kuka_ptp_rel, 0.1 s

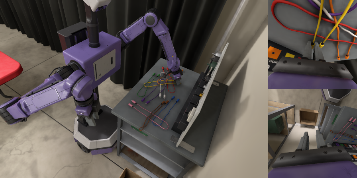R joints 136 84 82 117 -11 -145 73, 382 -358 1073, 14 6 -99, -39 92 0, 27. L joints 145 8 -10 112 -48 -18 81, 522 395 821, 32 28 -91, -66 75 0, 12. Torso joints 645. Base. Camera 700 -607 1674, -34 61 -72, 82 56 8

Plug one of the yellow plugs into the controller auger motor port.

R: PTP_REL {A1 -0.01, A2 -0.06, A3 -0.01, A4 -0.06, A5 0.00, A6 0.01, A7 -0.01}
L: PTP_REL {A1 3.48, A2 3.03, A3 0.75, A4 0.80, A5 -1.92, A6 -1.33, A7 -4.59}
L: GRIP(0.0)
